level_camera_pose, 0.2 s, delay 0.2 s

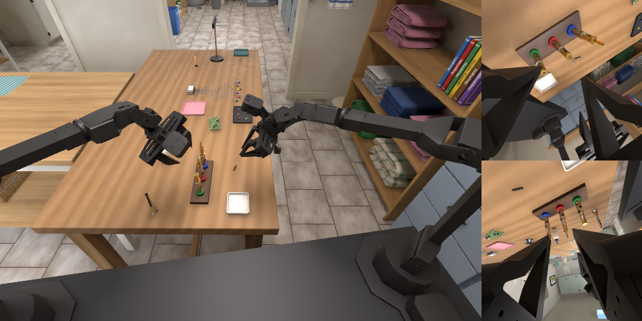R 8 469 513, -68 72 12, -22 -4 -98, 30. L -164 472 501, 38 88 29, 56 -47 69, 55. Camera 649, 0 71 71, 100 0 0
R502617378432572512478496402030 L459618375538588529556453569055

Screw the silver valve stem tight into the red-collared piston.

L455616372540581542497456590059
